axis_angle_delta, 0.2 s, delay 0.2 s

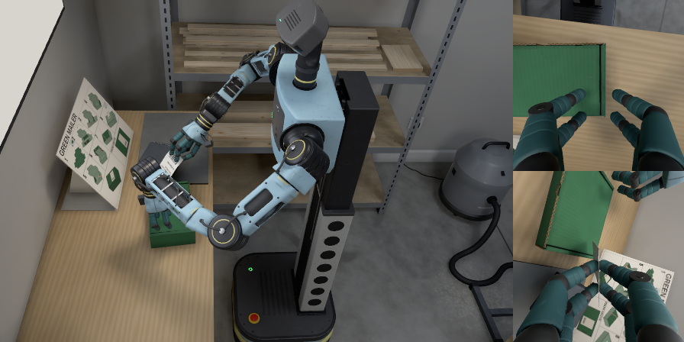R 432 -98 180, 63 37 -68, 59 34 73, 0, tips 19 -6 130, 19 7 131, -19 7 131, -19 -6 130. L 467 137 125, -14 -1 -99, -9 100 0, 35, tips 18 26 131, 19 -25 131, -19 -25 131, -19 25 131. Base. Camera 320 1122 1324, -10 -70 -70, -100 7 6

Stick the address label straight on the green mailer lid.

right position: -1.9 9.1 -0.1; rotation: 0.01 -0.02 -1.00 21.2; gripper: 0.1; thumb: 0.0 0.4 -0.2; index: 0.0 -0.8 -0.4; middle: 0.0 -0.7 -0.3; ring: 0.0 0.7 -0.3
left position: 0.0 0.1 0.0; gripper: 3.5; thumb: 0.0 0.0 0.0; index: 0.0 0.0 0.0; middle: 0.0 -0.1 0.0; ring: 0.0 0.0 0.0
base: 0.0 0.0 0.0
